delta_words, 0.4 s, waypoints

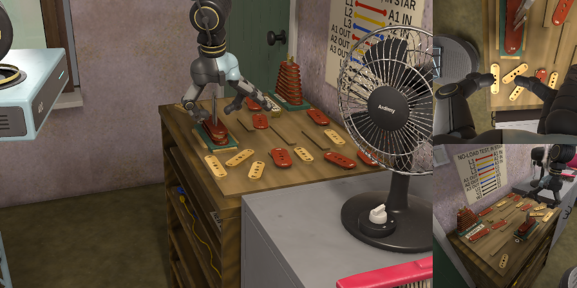R -5 506 1262, 4 98 22, 95 -10 28, 37, tips 0 -32 158, 30 125 157, 0 28 160, -30 124 157. Camera 642, -1 42 91, 100 1 0

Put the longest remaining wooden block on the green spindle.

R right 3 down 93 near 78 tipnear 10 cw 1 tipright 5 close 2t500502499i500500500m500500500r500500499
